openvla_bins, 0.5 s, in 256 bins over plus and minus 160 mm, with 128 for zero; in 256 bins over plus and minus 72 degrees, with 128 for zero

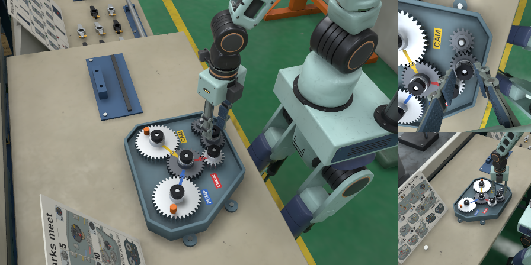R 39 -16 980, -7 65 76, 71 -50 49, 39. Base. Camera 828, 7 -65 -75

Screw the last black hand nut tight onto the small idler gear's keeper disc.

128 128 128 128 128 128 34 128 128 128
